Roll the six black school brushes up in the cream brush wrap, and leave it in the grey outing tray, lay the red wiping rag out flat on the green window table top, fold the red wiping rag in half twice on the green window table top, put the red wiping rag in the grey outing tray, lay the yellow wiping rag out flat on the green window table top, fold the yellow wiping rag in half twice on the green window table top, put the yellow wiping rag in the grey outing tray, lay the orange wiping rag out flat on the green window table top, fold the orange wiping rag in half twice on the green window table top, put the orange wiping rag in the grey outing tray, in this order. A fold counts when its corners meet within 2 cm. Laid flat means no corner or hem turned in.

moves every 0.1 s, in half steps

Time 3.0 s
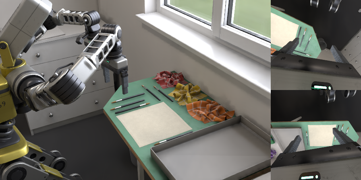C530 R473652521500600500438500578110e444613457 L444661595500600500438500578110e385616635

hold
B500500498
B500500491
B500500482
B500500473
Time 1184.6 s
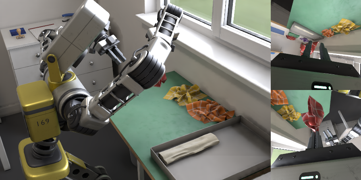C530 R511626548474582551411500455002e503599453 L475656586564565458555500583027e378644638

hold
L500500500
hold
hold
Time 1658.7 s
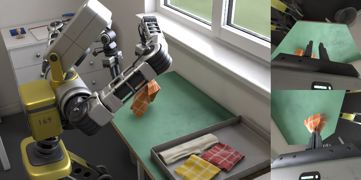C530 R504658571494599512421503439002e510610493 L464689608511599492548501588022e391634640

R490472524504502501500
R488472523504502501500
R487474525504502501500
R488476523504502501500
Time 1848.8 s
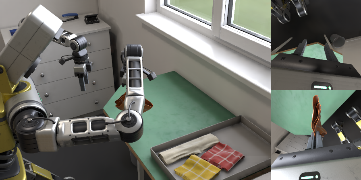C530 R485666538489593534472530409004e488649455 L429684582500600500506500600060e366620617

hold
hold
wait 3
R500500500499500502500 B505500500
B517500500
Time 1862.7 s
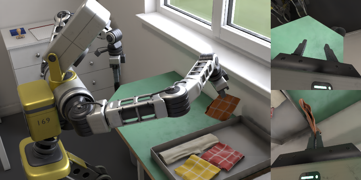C530 R583680545539588528474481595004e524636468 L466684601500600500506500600060e404620636

R510508478506500502500
R509508480
R510508478504500499500
R510508478506500500500
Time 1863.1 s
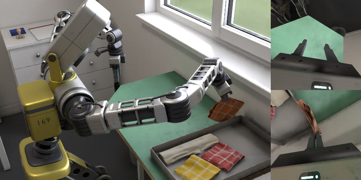C530 R585682540539587531474478594004e524637463 L466684601500600500506500600060e404620636

R511512474508500503500
R512514472508500503500
R512516472508502503500
R512516472508502503500
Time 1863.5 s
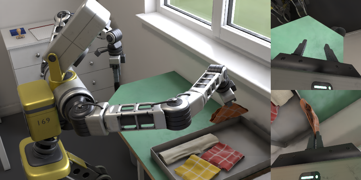C530 R587685534537586536475472593004e524640457 L466684601500600500506500600060e404620636

R511516474508502501500
R511518474508502501500
R512518472508504503500
R511518474508504503500
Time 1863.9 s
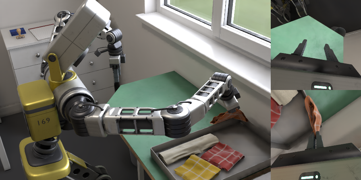C530 R590688529537584540478466592004e524643452 L466684601500600500506500600060e404620636

R509520473508504503500
R509520473508506501500
R508518475508506501500
R505512485
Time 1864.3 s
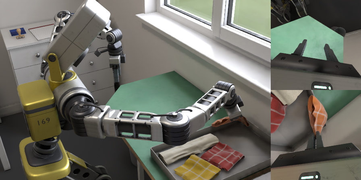C530 R592692523538582543481461590004e523646447 L466684601500600500506500600060e404620636

R502504494502500501500
hold
hold
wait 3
R506500496502500501500
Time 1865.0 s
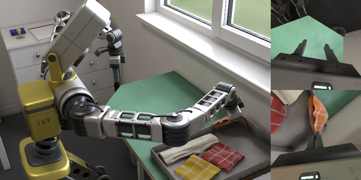C530 R592693523538582543481461590004e522647446 L466684601500600500506500600060e404620636

R512502489504500501500
R513504486506498502500
R513504486506498500500
R513502486
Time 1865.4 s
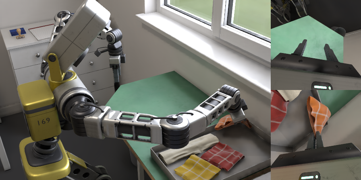C530 R594693521536581546481458589004e522648445 L466684601500600500506500600060e404620636

R513502486504500501500
R513502487506498502500
R513504487
R513504487504498499500
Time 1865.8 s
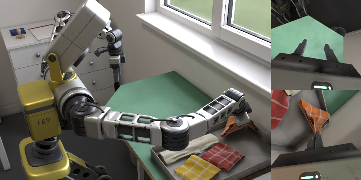C530 R597694518535580549480455587004e522650445 L466684601500600500506500600060e404620636

R513504487506500500500
R513504486506500502500
R513504486504498501500
R513502487504498501500
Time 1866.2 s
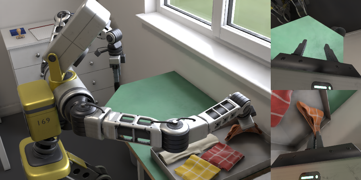C530 R600695515535578552480452585004e522651445 L466684601500600500506500600060e404620636

R511504487506498502500
R511506485506498500500
R513504486504498499500
R513504487504498501500
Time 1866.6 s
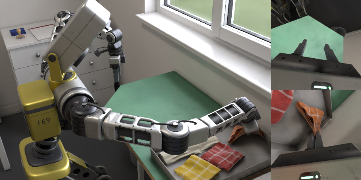C530 R603695512533576555479449583004e522653445 L466684601500600500506500600060e404620636

R510504489504498501500
R507504492
hold
hold
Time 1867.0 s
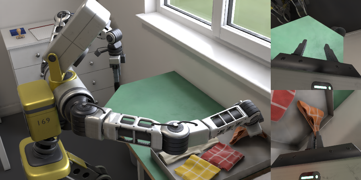C530 R604696510532575557479447582004e522654446 L466684601500600500506500600060e404620636

hold
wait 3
R498504499502500501500
R499510497504502501500
R498516495504502501500
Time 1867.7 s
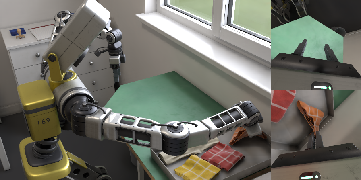C530 R604697510533575558479446582004e522655445 L466684601500600500506500600060e404620636

R496516494504502501500
R495514496504504501500
R495512496504504501500
R494514494502504501500
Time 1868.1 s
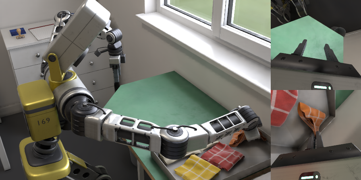C530 R603700509533574559482444581004e521656443 L466684601500600500506500600060e404620636

R494514492502504501500
R492512493504506501500
R492512493504506501500
R492512493502506501500
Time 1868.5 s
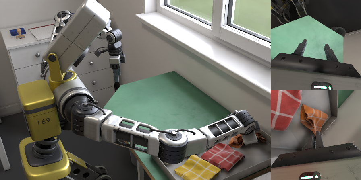C530 R602703507535573559485442580004e520657439 L466684601500600500506500600060e404620636

R491514490502506501500
R491512490503506499500
R492512493503506499500
R494512494502506501500
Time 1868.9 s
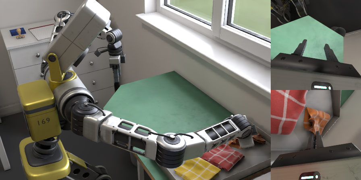C530 R600706506538572558489441580004e518658436 L466684601500600500506500600060e404620636

R492512493502506501500
R492512491502506501500
R492510493502506501500
R494512494502506501500e495494490
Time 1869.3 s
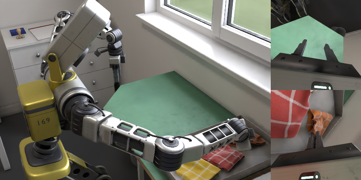C530 R598708504540571557492440580004e516658433 L466684601500600500506500600060e404620636

R494512494502506501500
R494510494502504501500
R494512494502504501500
R494512494502506501500
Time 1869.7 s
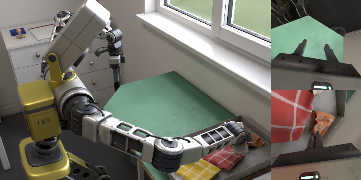C530 R597710503542571557495439579004e515658431 L466684601500600500506500600060e404620636

R494510494502506501500
hold
hold
hold
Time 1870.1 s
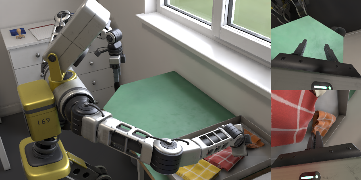C530 R596712502544570556498439579004e515658430 L466684601500600500506500600060e404620636

R503500497
R504500493498500499500
R507498492
R508498490498498499500
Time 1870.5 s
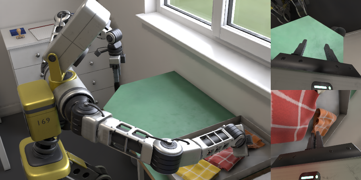C530 R597712501544571556497439579004e515658430 L466684601500600500506500600060e404620636

R507498492498498499500
R505500491
R505498491497500501500
R506500489496500501500
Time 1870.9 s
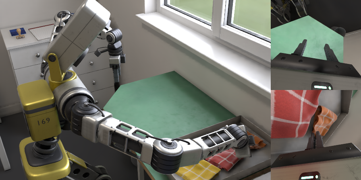C530 R598711499543572555497441580004e515658430 L466684601500600500506500600060e404620636

R507500492
R505500491498498499500
R505500491498498499500
R505502491
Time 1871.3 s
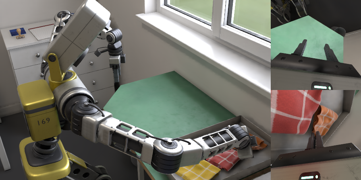C530 R600711497543573554495442581004e515658431 L466684601500600500506500600060e404620636

R504502493497500501500
R504502493497498501500
R505500491496498499500
R505502491
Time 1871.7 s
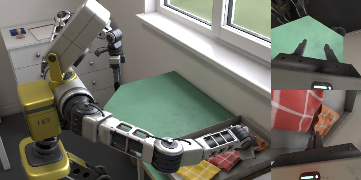C530 R600712495542574553494444583004e515658431 L466684601500600500506500600060e404620636

hold
hold
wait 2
R500500500500500500512
hold
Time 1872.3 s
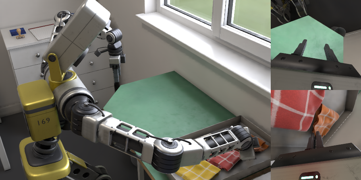C530 R601712495542574553494444583009e515658431 L466684601500600500506500600060e404620636

hold
hold
R500500500500500500508
R501500498
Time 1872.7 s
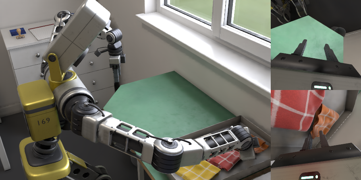C530 R601712495542574553495444583024e515658431 L466684601500600500506500600060e404620636

R499500497
R498496493
R498492489
R497488484
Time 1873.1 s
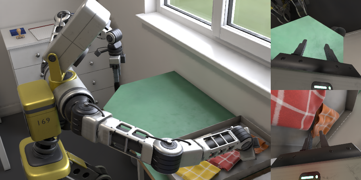C530 R601711493542574553495444583024e515658430 L466684601500600500506500600060e404620636

R496484482
R496480480
R495478477
R495476477
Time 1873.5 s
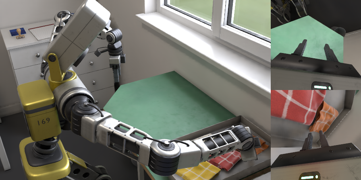C530 R600707489542574553494444583024e513657427 L466684601500600500506500600060e404620636

R495472477
R496468480
R496464482500500500506
R495458484
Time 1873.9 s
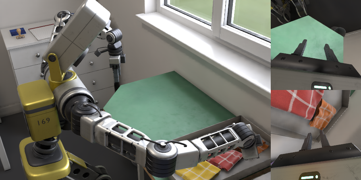C530 R599701485543574553494444583030e511654424 L466684601500600500506500600060e404620636

R497452484499500502504
R497452484
R498456487500500500500
R499474491
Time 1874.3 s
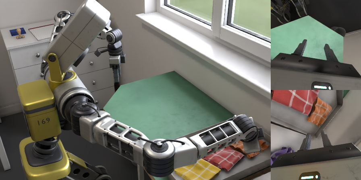C530 R598691481542574553495444583034e510652422 L466684601500600500506500600060e404620636

hold
R500500500
hold
R498498499500500500515
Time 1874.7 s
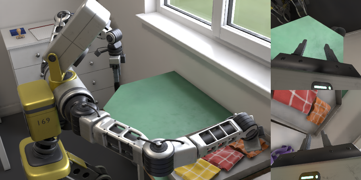C530 R598689481542574553495444583039e509651421 L466684601500600500506500600060e404620636

R488486498497502501500
R476472496497506503514
R466464495496506505500
R464466494494506504511
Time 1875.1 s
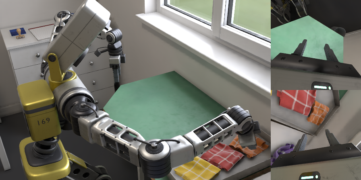C530 R592684480542576549499446584074e507650419 L466684601500600500506500600060e404620636

R461468495494506504500
R457470496496506505510
R453470497496508505500
R451472496494508506508
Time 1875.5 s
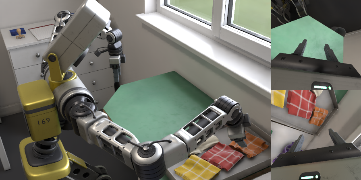C530 R583677479542579544506449586093e503648414 L466684601500600500506500600060e404620636

R448474497494508506500
R444474498494506506507
R439476498494506506500
R437476500494508506506
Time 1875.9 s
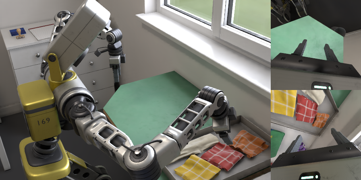C530 R571672478541583538512454588106e498647411 L466684601500600500506500600060e404620636

R432478500496508507500
R429478499496508507504
R426480500494508506500
R430482501494506506500
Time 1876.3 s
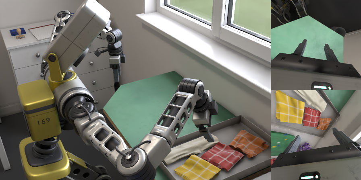C530 R555667478540586532520458589110e494647407 L466684601500600500506500600060e404620636

R455490502
R483498501
hold
R500500500500500500500
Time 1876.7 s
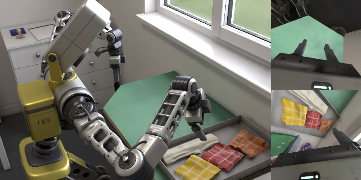C530 R552666478539587531521459589110e493647406 L466684601500600500506500600060e404620636

hold
hold
hold
hold
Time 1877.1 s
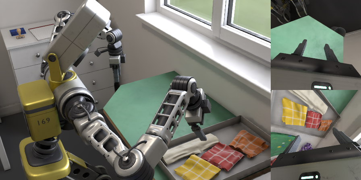C530 R552666478539587531521459589110e493647406 L466684601500600500506500600060e404620636

hold
hold
hold
hold
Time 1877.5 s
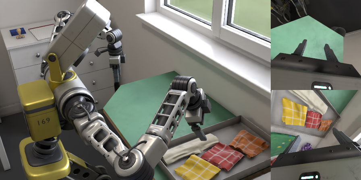C530 R552666478539587531521459589110e493647406 L466684601500600500506500600060e404620636

done
